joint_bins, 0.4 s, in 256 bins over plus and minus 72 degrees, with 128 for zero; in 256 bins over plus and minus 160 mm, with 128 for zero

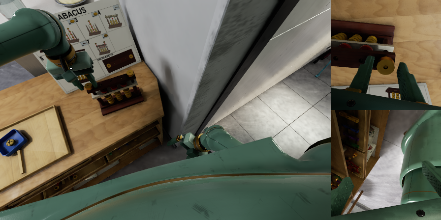R joints -15 29 -27 116 60 -70 85, 238 -107 676, 9 56 -82, -63 -61 -48, 110. L joints 88 38 -87 96 115 -106 93, 509 180 914, 0 -1 -100, -2 100 -1, 38. Torso joints 308. Camera 139 -16 1323, 44 -11 -89, -25 -97 0

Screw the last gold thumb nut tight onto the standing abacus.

128 128 128 128 128 128 128 255 135 128 119 128 129 135 206 88 129
